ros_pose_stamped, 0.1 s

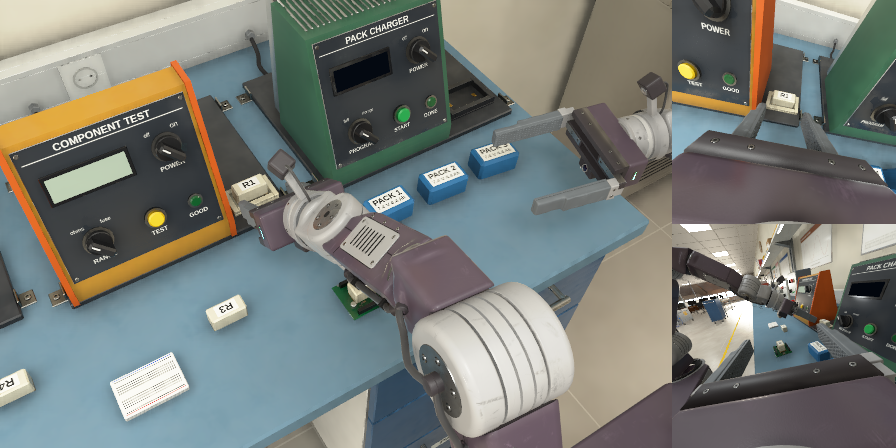R 439 -128 151, 25 97 -7, 97 -25 4, 110. L 617 154 78, 80 -1 -60, -1 -100 0, 61. Camera 48 388 793, 53 -32 -78, -51 -86 0
right_pose: {position: {x: 0.4392, y: -0.1277, z: 0.1511}, orientation: {x: -0.570, y: -0.459, z: -0.547, w: 0.407}}
right_gripper: {position: 0.1100}
left_pose: {position: {x: 0.6172, y: 0.1539, z: 0.0783}, orientation: {x: 0.895, y: -0.006, z: 0.446, w: 0.003}}
left_gripper: {position: 0.0610}

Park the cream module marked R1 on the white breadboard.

right_pose: {position: {x: 0.4402, y: -0.1277, z: 0.1506}, orientation: {x: -0.570, y: -0.459, z: -0.547, w: 0.407}}
left_pose: {position: {x: 0.6479, y: 0.1544, z: 0.0651}, orientation: {x: 0.893, y: -0.003, z: 0.450, w: -0.001}}
